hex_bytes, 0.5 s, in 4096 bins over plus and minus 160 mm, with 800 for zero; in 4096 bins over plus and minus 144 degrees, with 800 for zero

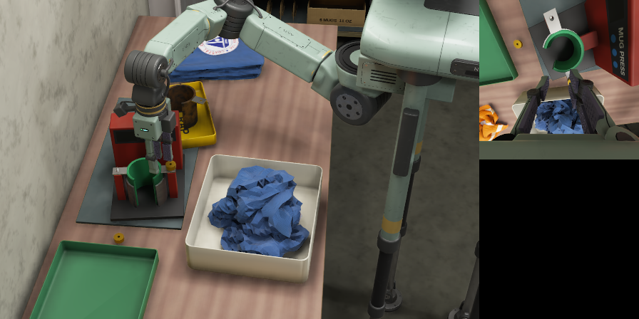R -205 1196 1288, 1 100 0, 32 0 95, 36. Base. Camera 1354, -1 68 73, 100 2 0

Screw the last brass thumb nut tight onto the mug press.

8D367889C7FE800519B33800800800
